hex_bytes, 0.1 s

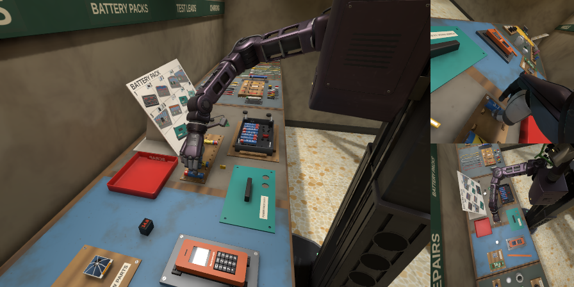R -61 428 510, 0 100 0, -24 0 -97, 11, tips 13 23 104, 13 55 105, 5 37 62, -8 34 55, -18 33 49. Base. Camera 1266, -1 54 84, 100 1 0

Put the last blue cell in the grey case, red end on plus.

80080083F800800800DD8800800800800800800800800800800800800800800800800800800
